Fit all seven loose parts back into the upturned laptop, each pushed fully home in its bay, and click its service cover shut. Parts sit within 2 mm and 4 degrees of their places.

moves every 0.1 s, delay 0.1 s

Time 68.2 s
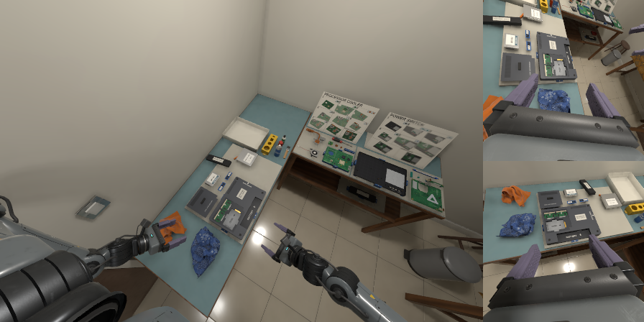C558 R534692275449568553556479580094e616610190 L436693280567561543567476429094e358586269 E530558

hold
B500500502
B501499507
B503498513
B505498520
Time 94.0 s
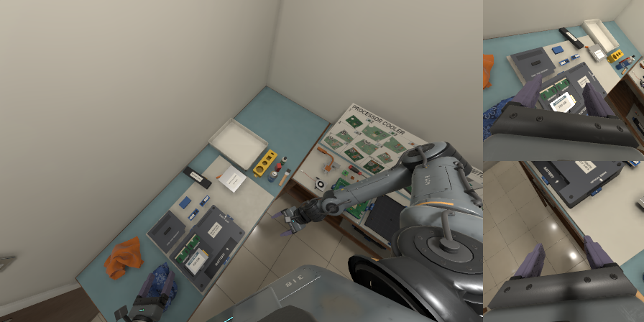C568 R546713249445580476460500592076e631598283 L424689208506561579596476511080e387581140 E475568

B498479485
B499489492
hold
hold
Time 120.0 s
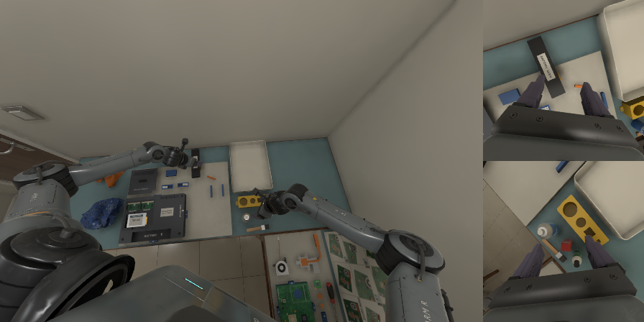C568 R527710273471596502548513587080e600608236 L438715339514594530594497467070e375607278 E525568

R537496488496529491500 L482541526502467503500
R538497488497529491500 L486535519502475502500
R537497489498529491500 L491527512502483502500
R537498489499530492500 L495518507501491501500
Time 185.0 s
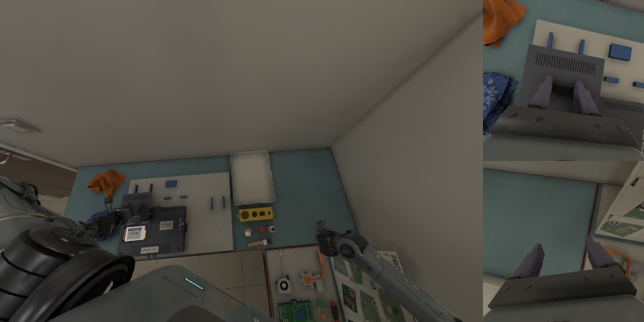C568 R601711246543588519542499409080e619603186 L355729275496587549600500508043e358596264 E525568

L507506452
L505508459
L504509471
L503510483
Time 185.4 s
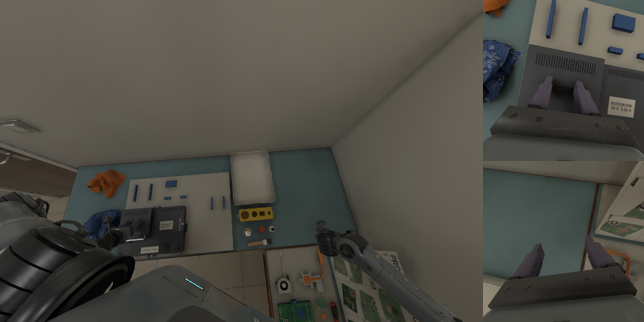C568 R599712249543588519542499409080e617604189 L355733255496587549600500509043e357607256 E525568

L501509493
L500507498
hold
hold
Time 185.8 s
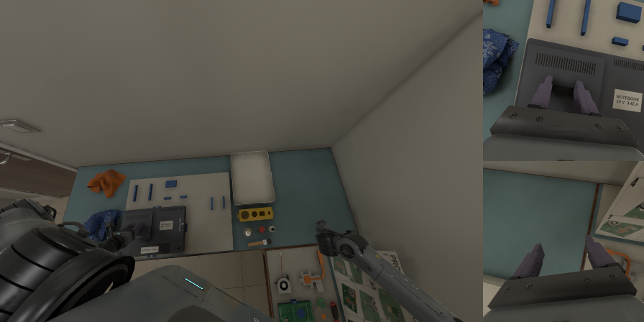C568 R599712249543588519542499409080e617604189 L356736254496587549600500509043e358610254 E525568

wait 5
L501501500
L501502500499500499500
L501503499498500498500
L500502499
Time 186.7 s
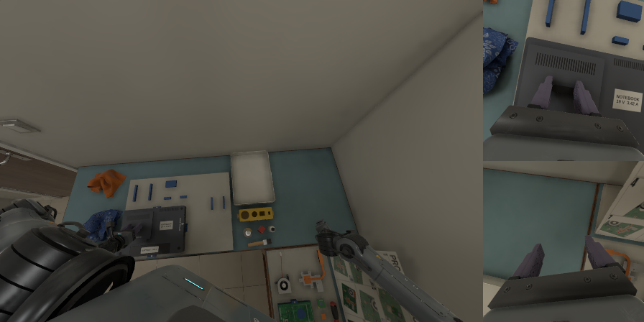C568 R599712249543588519542499409080e617604189 L356737253496587549600499509043e359610254 E525568

L500503499499500499500
L500504500
L499502502
L498500502
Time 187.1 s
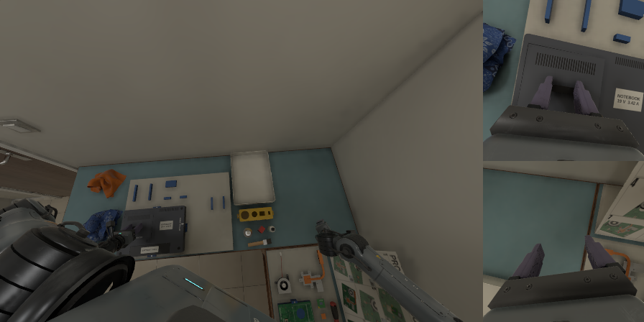C568 R599712249543588519542499409080e617604189 L356738253498588547600498509043e359610254 E525568

L498500502501500500500
L499501501501500501500
L499502501502500502500
L499502501502500502500
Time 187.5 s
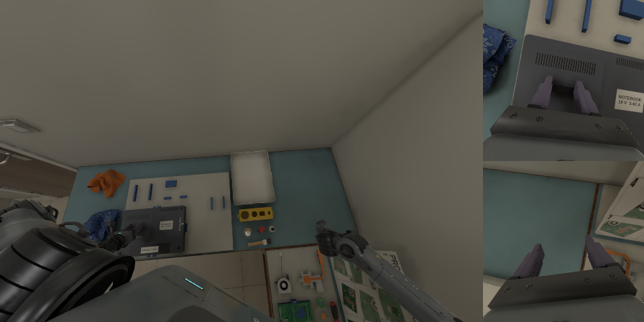C568 R599712249543588519542499409080e617604189 L356738254497588548600499509043e359611254 E525568

hold
hold
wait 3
L499503501
L499505501
